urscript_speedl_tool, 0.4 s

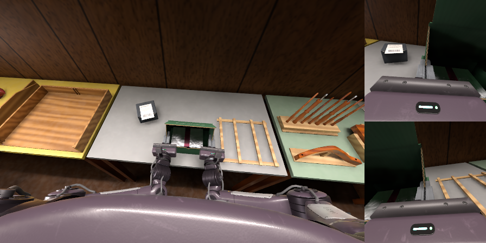R 150 640 342, 13 12 98, 99 3 -13, 2. L -77 640 363, 6 11 99, 100 -3 -6, 2. Base. Camera 760, 0 82 57, 100 0 0

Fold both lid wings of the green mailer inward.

speedl(in_tool([-0.011, 0.003, -0.003, 0.03, 0.10, -0.03]), a=5) # right
rq_move(223) # right
speedl(in_tool([-0.010, -0.002, -0.002, -0.04, 0.10, 0.02]), a=5) # left
rq_move(255) # left
set_base([0.000, 0.000, 0.000])
